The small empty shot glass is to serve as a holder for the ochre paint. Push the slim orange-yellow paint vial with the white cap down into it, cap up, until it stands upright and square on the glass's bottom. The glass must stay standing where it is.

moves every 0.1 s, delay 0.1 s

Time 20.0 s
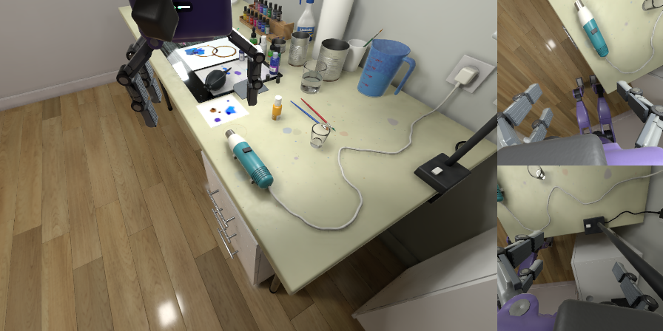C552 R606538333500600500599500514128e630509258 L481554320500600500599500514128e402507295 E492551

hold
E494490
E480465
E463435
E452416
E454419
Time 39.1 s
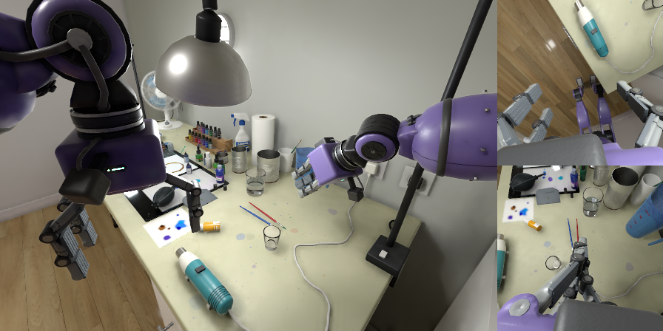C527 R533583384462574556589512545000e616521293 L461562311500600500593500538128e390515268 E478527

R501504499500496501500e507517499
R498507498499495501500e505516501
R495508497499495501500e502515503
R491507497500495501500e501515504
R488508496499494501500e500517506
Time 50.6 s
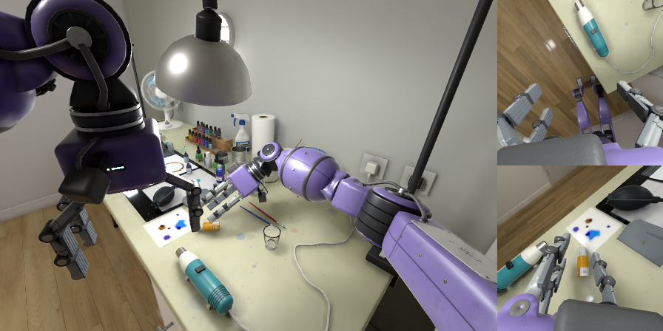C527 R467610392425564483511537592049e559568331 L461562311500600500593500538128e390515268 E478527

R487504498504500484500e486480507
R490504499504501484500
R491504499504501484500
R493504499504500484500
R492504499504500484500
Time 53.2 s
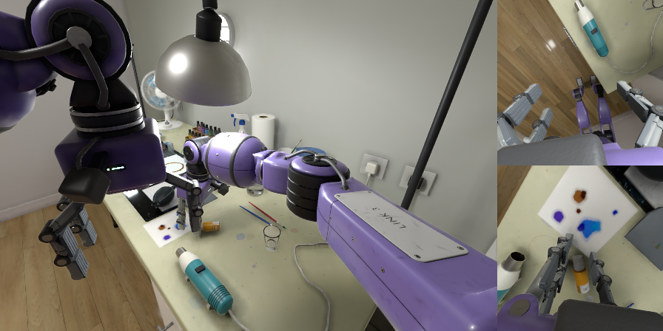C527 R454622390483598499530507595039e526554334 L461562311500600500593500538128e390515268 E478527

hold
hold
hold
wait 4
R501493500
R503485500
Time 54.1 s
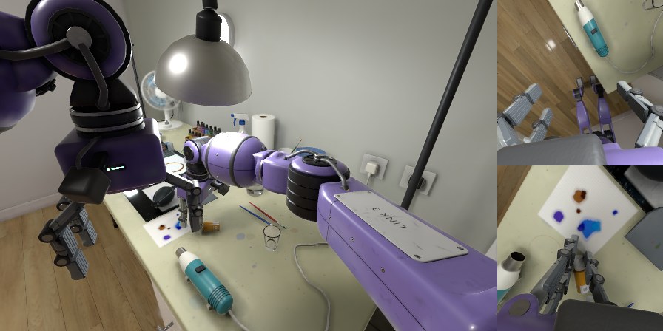C527 R454621390483598499530507595020e527554334 L461562311500600500593500538128e390515268 E478527

R504482501
R505483500
R507484500
R509485501
R511486501
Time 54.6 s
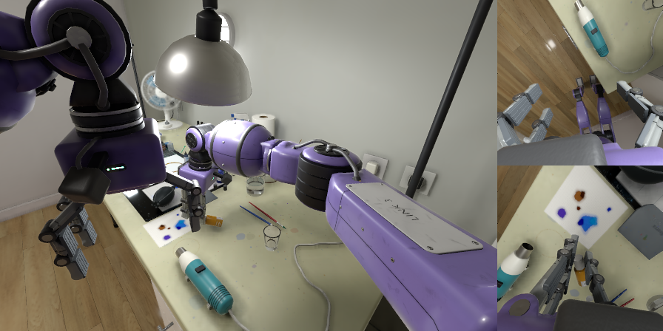C527 R457612390483598499530506595020e531549335 L461562311500600500593500538128e390515268 E478527

R513487501
R513490500
R512493501
R507496500
R503499500
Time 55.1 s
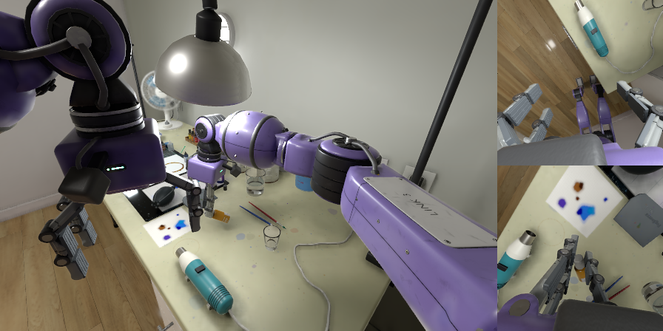C527 R464607391483598499530506595020e538547336 L461562311500600500593500538128e390515268 E478527

hold
hold
hold
hold
hold
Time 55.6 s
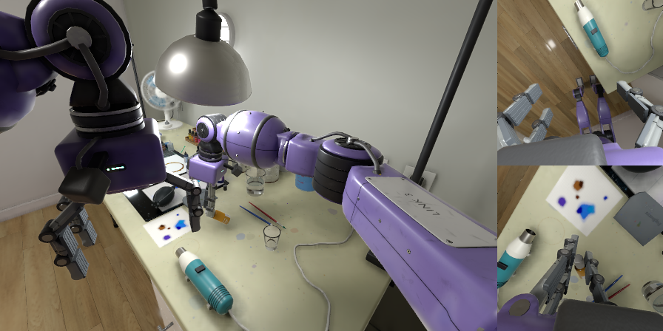C527 R464607391483598499530507595020e538547336 L461562311500600500593500538128e390515268 E478527

hold
hold
hold
R501500500499500507500
R503500500498499514500e528506500
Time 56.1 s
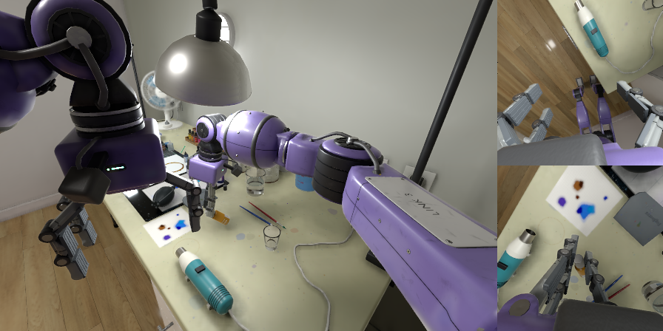C527 R464607391478598498529508595019e541548336 L461562311500600500593500537128e390515268 E478527

R505501501497499516500
R503499501497499516500
R502500501497499516500
R502500501497499516500
R503500501497499516500
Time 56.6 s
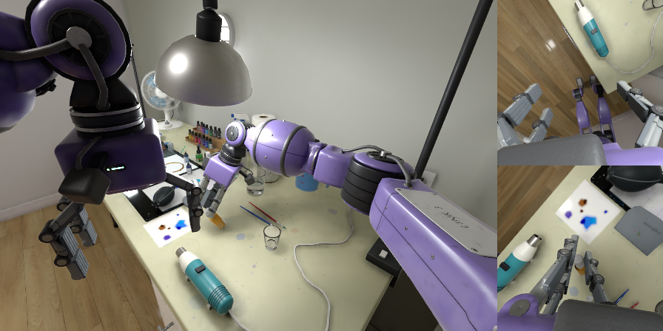C527 R465607391450586492523522595019e554555335 L461562311500600500593500537128e390515268 E478527

R503499500497498516500
R503499500498498516500
R502500500498499516500
R502500500497499516500
R502500501497499516500
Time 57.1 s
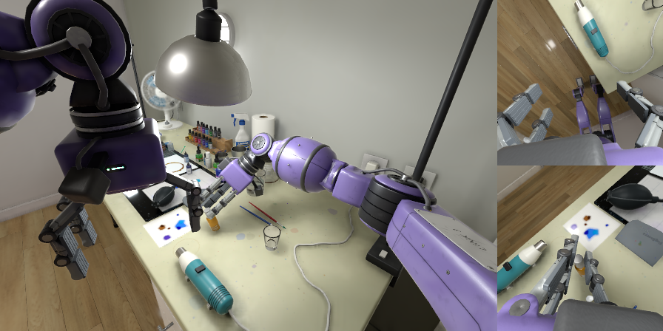C527 R467607391426566487512532594019e562565331 L461562311500600500593500538128e390515268 E478527

R503500500497499515500
R504500500497499514500
R503499500499499509500
R501500500500500503500
hold
